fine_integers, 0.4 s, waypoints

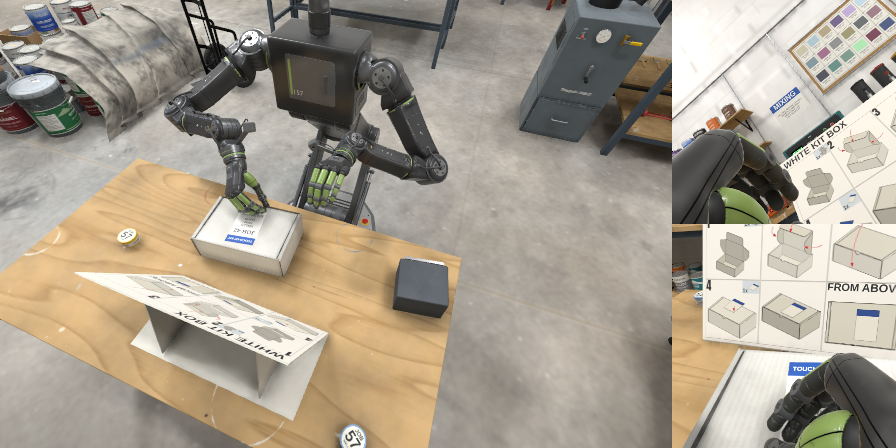R 503 32 113, -1 67 -74, 100 1 0, 4, tips 15 38 124, 21 57 125, 4 56 125, -13 56 121, -29 57 109. L 494 187 184, 86 1 -51, -51 0 -86, 16, tips 15 -31 124, 21 -62 125, 4 -62 125, -12 -63 122, -28 -65 110. Base. Camera 974 425 767, -58 -22 -78, -37 93 1
50294,3195,11256,-17851,-17994,-6867,360,1534,3760,12440,2123,5659,12535,391,5582,12526,-1253,5632,12117,-2893,5662,10922,49375,18681,18436,-15944,15874,-8880,1619,1530,-3117,12448,2119,-6243,12521,449,-6229,12470,-1204,-6268,12200,-2756,-6508,10957,0,0,0

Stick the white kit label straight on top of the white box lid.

50301,1322,14090,-17747,-17967,-6835,353,1542,3775,12437,2122,5600,12561,390,5577,12528,-1254,5728,12116,-2804,5878,10937,49394,18534,18511,-15946,15855,-8886,1619,1445,-3051,12400,2117,-6249,12520,451,-6235,12468,-1201,-6179,12107,-2749,-6514,10955,16,10,-3
